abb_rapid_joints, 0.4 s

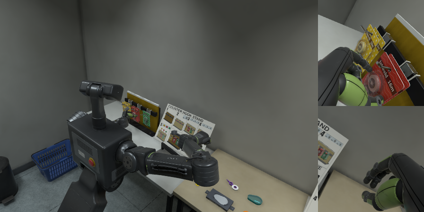R joints -16 109 9 137 -157 54 -84, 471 -324 1058, 49 -6 -87, 86 -11 50, 11, tips 15 34 124, 24 60 126, 6 60 125, -10 40 66, -21 39 60. L joints 24 41 -35 102 -25 -73 157, 597 361 919, 95 -4 -32, -4 -100 1, 34, tips 15 -14 124, 15 -80 126, 6 -45 63, -10 -43 56, -22 -42 51. Torso joints 409. Base. Camera -482 -736 1829, 69 54 -47, 64 -77 5
T_ROB_R: MoveAbsJ [-15.7,109.1,9.4,137.3,-156.6,53.5,-83.8], vmax, fine, tool0;
T_ROB_R: g_MoveTo 11.5;
T_ROB_R: Set_thumb [15.0,33.6,124.4];
T_ROB_R: Set_index [23.9,60.4,125.6];
T_ROB_R: Set_middle [6.1,59.7,125.0];
T_ROB_R: Set_ring [-10.2,40.1,65.7];
T_ROB_R: Set_little [-21.4,39.1,59.6];
T_ROB_L: MoveAbsJ [23.5,41.3,-35.4,102.0,-25.3,-73.0,157.2], vmax, fine, tool0;
T_ROB_L: g_MoveTo 33.8;
T_ROB_L: Set_thumb [14.6,-13.6,124.2];
T_ROB_L: Set_index [14.9,-79.9,125.6];
T_ROB_L: Set_middle [6.3,-44.7,63.1];
T_ROB_L: Set_ring [-10.3,-42.8,55.8];
T_ROB_L: Set_little [-22.0,-42.1,50.9];
Set_torso [408.6];
Set_base [0.0,0.0,0.0];

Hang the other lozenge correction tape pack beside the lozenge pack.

T_ROB_R: MoveAbsJ [-15.7,109.0,9.4,137.4,-156.7,53.6,-83.8], vmax, fine, tool0;
T_ROB_R: g_MoveTo 11.8;
T_ROB_R: Set_thumb [15.0,34.3,124.4];
T_ROB_R: Set_index [24.0,60.8,125.6];
T_ROB_R: Set_middle [6.2,59.7,125.1];
T_ROB_R: Set_ring [-10.4,40.3,65.8];
T_ROB_R: Set_little [-21.0,39.1,59.0];
T_ROB_L: MoveAbsJ [22.2,41.3,-34.4,103.1,-25.5,-73.2,156.7], vmax, fine, tool0;
T_ROB_L: g_MoveTo 37.9;
T_ROB_L: Set_thumb [14.5,-10.5,124.3];
T_ROB_L: Set_index [14.8,-83.2,125.6];
T_ROB_L: Set_middle [6.3,-43.4,72.9];
T_ROB_L: Set_ring [-10.3,-40.3,63.5];
T_ROB_L: Set_little [-21.4,-40.4,55.1];
Set_base [-0.2,-0.1,0.0];
